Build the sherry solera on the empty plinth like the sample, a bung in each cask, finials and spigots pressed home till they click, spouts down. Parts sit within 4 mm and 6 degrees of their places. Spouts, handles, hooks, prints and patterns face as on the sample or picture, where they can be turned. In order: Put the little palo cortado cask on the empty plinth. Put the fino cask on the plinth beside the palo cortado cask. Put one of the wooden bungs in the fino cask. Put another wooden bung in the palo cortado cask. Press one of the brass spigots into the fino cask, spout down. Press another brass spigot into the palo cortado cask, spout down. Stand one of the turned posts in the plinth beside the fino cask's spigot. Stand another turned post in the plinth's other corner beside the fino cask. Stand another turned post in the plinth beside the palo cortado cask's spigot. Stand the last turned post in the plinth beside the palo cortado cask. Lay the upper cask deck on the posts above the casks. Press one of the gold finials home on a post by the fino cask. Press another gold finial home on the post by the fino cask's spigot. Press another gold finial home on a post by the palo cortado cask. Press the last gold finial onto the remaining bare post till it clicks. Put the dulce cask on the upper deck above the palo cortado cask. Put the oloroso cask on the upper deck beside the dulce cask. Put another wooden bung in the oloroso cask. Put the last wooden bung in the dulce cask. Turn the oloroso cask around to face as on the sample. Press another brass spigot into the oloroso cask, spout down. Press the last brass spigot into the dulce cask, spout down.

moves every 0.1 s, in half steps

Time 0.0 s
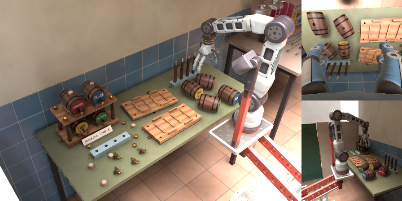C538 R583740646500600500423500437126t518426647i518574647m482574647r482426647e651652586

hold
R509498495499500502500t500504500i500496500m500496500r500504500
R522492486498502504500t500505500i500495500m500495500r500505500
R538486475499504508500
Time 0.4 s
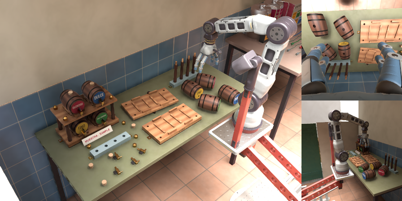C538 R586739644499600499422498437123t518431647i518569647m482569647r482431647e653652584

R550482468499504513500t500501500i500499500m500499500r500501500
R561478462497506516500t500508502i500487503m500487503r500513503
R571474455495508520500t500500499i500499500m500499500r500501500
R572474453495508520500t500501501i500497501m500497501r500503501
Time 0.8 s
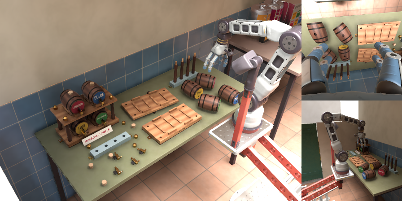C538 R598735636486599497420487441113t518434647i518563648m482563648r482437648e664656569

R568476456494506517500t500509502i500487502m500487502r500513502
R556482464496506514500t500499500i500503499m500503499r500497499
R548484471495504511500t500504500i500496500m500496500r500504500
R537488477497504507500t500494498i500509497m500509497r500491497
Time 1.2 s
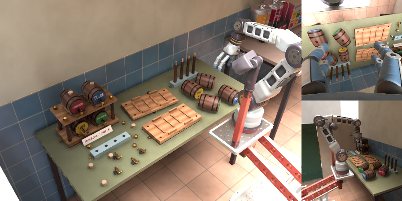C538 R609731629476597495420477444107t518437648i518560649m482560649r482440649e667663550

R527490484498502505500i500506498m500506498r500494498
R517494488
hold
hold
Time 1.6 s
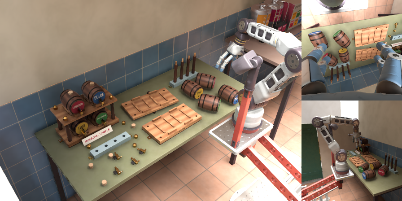C538 R611730627474596495420476445117t518433647i518566647m482566647r482434647e665666544

hold
hold
B500500501
B500499506
B500497515
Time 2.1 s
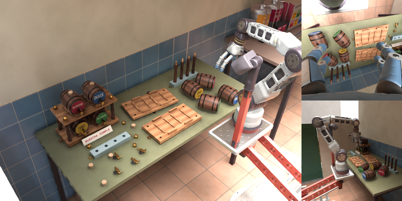C538 R611730626474597495420476445118t518433647i518566647m482566647r482434647e665666544

B500494526
B500492537
B500490547
B499488556
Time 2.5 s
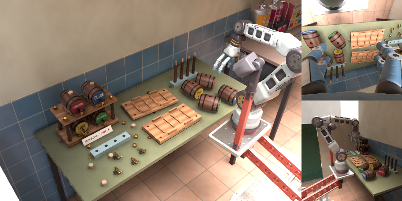C538 R605730620475597492426476437118t518433647i518566647m482566647r482434647e667666543

B498486564
B498485571
R500500500 B498483577
B496482581
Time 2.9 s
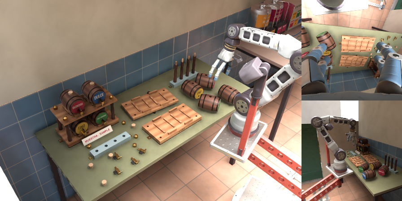C538 R595730606477597488439476424118t518433647i518566647m482566647r482434647e670666542

B494481584
B493482586
B492482587
B491483586
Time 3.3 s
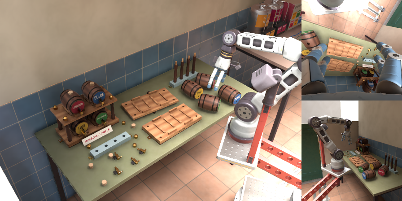C538 R589730584481597483459476412118t518433647i518566647m482566647r482434647e677666540

B491483584
B491485580
B490487575
B490489568
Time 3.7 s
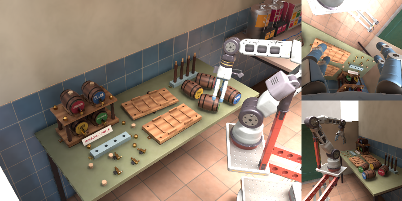C538 R588730562485597479480476405118t518433647i518566647m482566647r482434647e685666539

B491491560
B492492552
B494494543
B495496533
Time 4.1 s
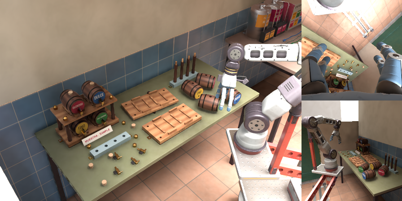C538 R592730547488597477495476403118t518433647i518566647m482566647r482434647e690666539

B496498522
B498499511
hold
hold
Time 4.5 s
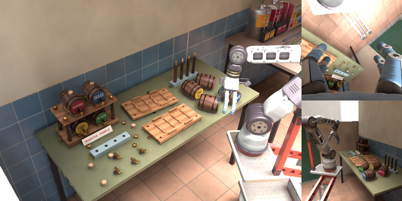C538 R593730542489597476499476403118t518433647i518566647m482566647r482434647e692666538

hold
hold
R492508518497500497500
R483518536494500493500
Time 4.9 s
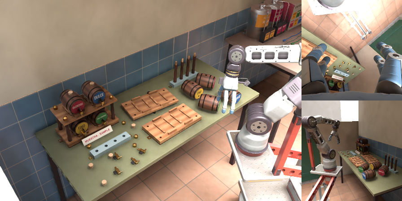C538 R592731544491596475498475403118t518433647i518566647m482566647r482434647e690665537

R471530559491502487500
R465536572490504482500
R456546588488504477500
R453550597487504476500
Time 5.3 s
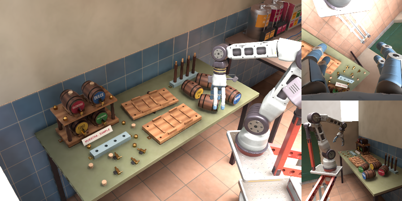C538 R585739559503594467493467406118t518433647i518566647m482567647r482434647e667656535

R451554603487504475500
R454552602491506476500
R454554600495506478500
R459554600498508481500
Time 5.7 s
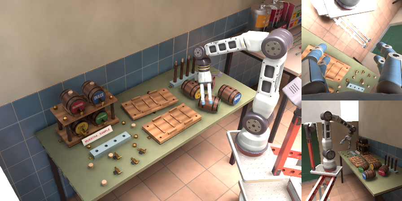C538 R576749579516590460483462409118t518433647i518566647m482567647r482434647e637652551

R469558602501508483500
R482558602504508486500
R498562600509508489500
R513562598512508492500
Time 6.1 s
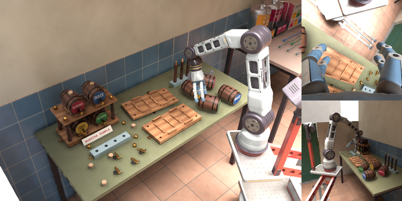C538 R574761600522589461474467409118t518433647i518567647m482567647r482433647e619655567

R528564594516508499500
R539564593519508502500
R548562588524510506500
R551562587527510508500
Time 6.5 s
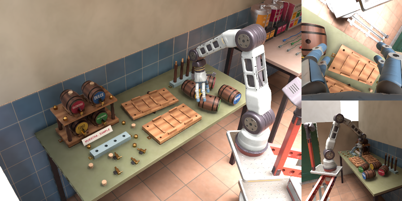C538 R582774618518594471469478408118t518433647i518567647m482567647r482433647e616658577

R554560584528510511500
R554562584529508513500
R552558579528508515500
R547552572526506516500
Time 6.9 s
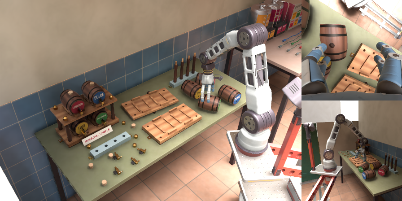C538 R592786635508599488465491407118t518433647i518567647m482567647r482433647e620659583

R540544562523506513500
R534538551517504510500
R525528538512502508500
R516520527508502506500
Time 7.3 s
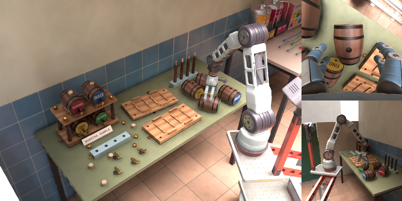C538 R598794645501600498463498407118t518433647i518567647m482567647r482433647e622661588

R507510514
hold
hold
R503506499503500499500
R503516499
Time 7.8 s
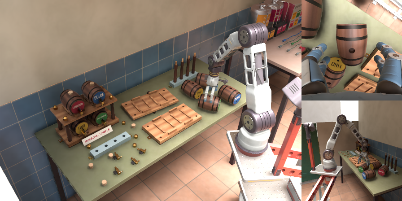C538 R599795646501600500462500407118t518433647i518567647m482567647r482433647e622661589

R503530499
R502542501
R503548499
R500548500
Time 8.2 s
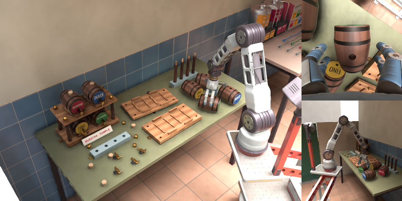C538 R599802646501600500462500407118t518433647i518567647m482567647r482433647e620664595

R500540500
R500532500
R500520500
R500514500
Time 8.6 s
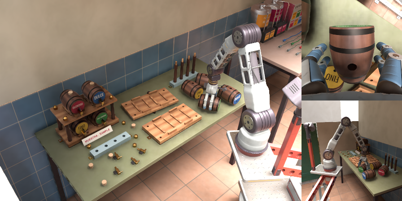C538 R599809646501600500462500407118t518433647i518567647m482567647r482433647e618667600

hold
hold
hold
Rt500502500i500499500m500499500r500501500
Rt500506500i500495500m500495500r500505500
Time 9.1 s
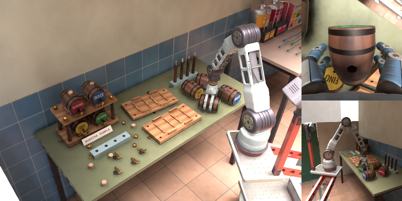C538 R599810646501600500462500407116t518434647i518566647m482566647r482434647e618667600

Rt500509500i500492500m500492500r500508500
Rt500510500i500490500m500490500r500510500
Rt500508500i500490500m500490500r500510500
Rt500506500i500501500m500495500r500504500
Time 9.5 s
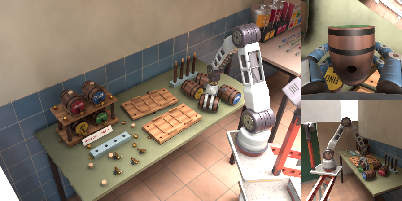C538 R599810646501600500462500407098t518443647i518557647m482557647r482443647e618667600

Rt500499501i500492501m500492501r500508501
Rt500512502i500472500m500473500r500527500
Rt500525500i500454495m500455495r500544495
Rt500530499i500452493m500452493r500549493
Rt500530498r500550492
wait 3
